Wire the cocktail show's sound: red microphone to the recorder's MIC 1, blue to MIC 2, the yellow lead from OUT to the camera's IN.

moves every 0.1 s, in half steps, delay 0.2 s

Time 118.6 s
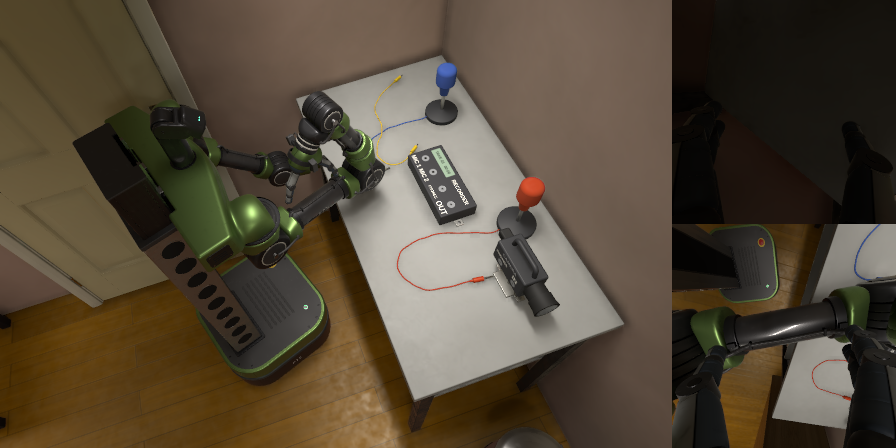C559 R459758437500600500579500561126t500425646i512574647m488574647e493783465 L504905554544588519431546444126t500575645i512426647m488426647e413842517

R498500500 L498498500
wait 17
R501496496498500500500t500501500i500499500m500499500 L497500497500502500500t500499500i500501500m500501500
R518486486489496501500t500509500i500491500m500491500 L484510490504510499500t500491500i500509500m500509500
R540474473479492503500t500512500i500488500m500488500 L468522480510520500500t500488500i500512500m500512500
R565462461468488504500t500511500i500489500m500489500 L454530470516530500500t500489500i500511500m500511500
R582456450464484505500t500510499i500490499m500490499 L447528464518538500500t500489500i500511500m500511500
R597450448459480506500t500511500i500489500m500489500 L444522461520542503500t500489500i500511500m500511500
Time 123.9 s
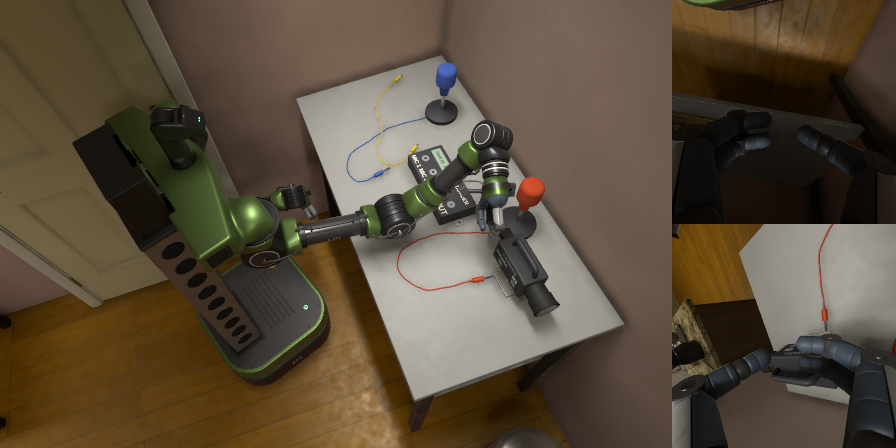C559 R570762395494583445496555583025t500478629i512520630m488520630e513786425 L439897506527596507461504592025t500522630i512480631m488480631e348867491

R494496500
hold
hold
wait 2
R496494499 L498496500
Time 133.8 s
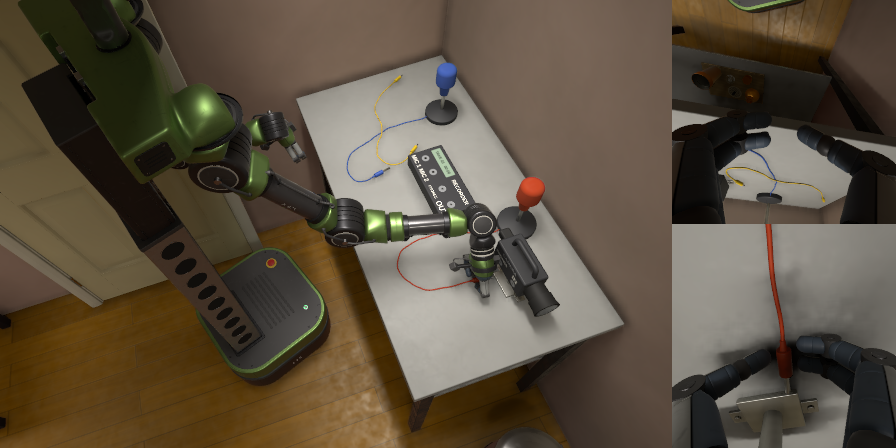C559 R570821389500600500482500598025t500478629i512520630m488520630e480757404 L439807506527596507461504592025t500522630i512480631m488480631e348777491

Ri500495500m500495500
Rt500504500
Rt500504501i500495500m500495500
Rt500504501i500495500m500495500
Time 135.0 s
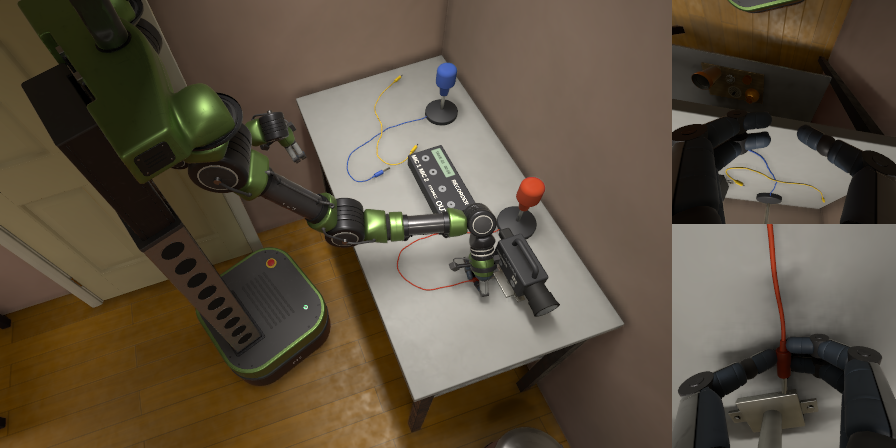C559 R570821389500600500482500598008t500486628i512511630m488512630e480757404 L439807506527596507461504592025t500522630i512480631m488480631e348777491

R498490500t500508496
R498482500
R498468500
R496460501
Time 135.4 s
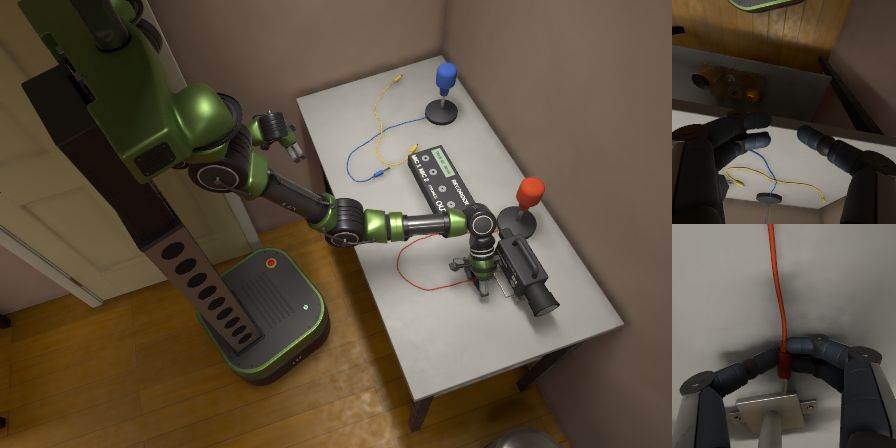C559 R570821389500600500482500598007t500487628i512511630m488512630e480757404 L439807506527596507461504592025t500522630i512480631m488480631e348777491

R496468501
hold
hold
R498496500
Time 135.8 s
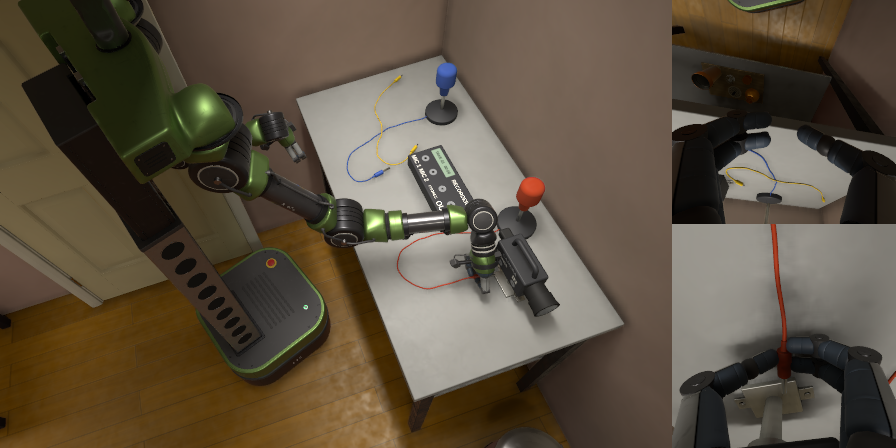C559 R569815389500600500482500598007t500487628i512511630m488512630e480758404 L439807506527596507461504592025t500522630i512480631m488480631e348777491

hold
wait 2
R483486510491492502500
R468476523483484504500
R450472535474476506500
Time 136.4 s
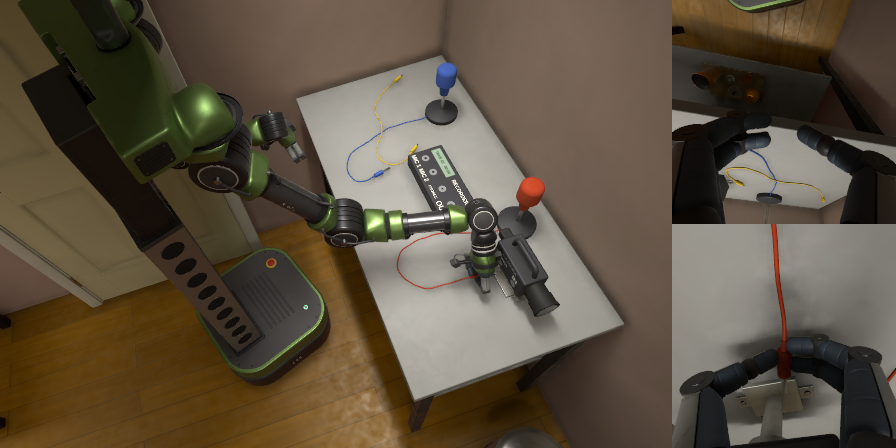C559 R569815389500600500482500598007t500487628i512511630m488512630e480758404 L439807506527596507461504592025t500522630i512480631m488480631e348777491

R438472540469472507500
R433476545465470510500
R430478549465468510500
R431482553464468512500
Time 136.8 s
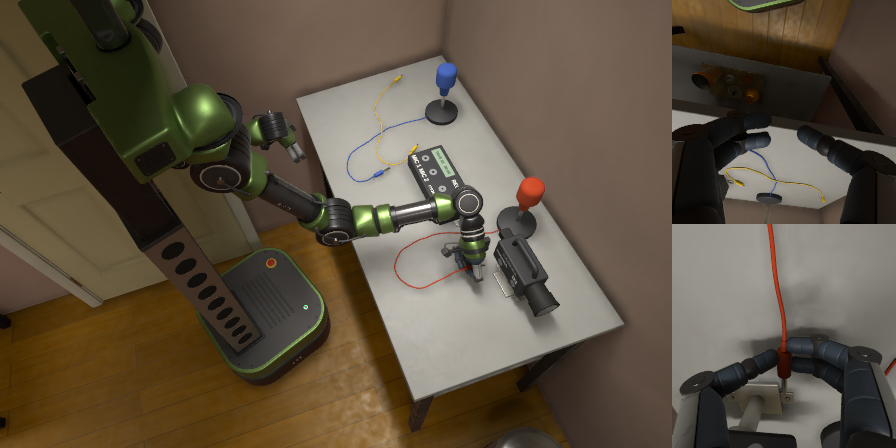C559 R561811394498599485468514594007t500487628i512511630m488512630e473762408 L439807506527596507461504592025t500522630i512480631m488480631e348777491

R433484553466470512500
R436484558466470512500
R437484561466468512500
R441486564466468512500
